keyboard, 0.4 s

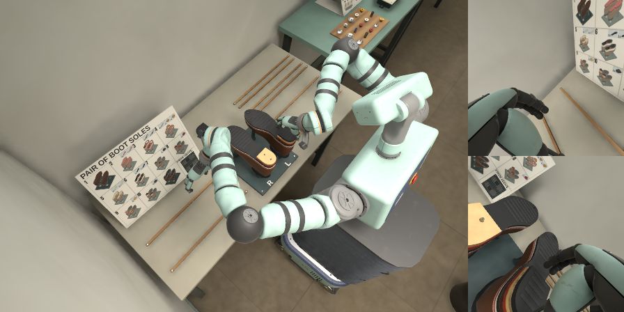R 197 927 599, 9 99 11, -75 0 66, 71, tips 12 -3 104, 18 81 105, 3 81 105. L -132 944 412, -2 100 2, 67 -1 74, 67, tips 13 0 105, 17 -79 105, 4 -79 106. Base. Camera 1158, 0 88 47, 100 1 0

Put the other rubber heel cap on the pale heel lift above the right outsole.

R> r14 L> x1
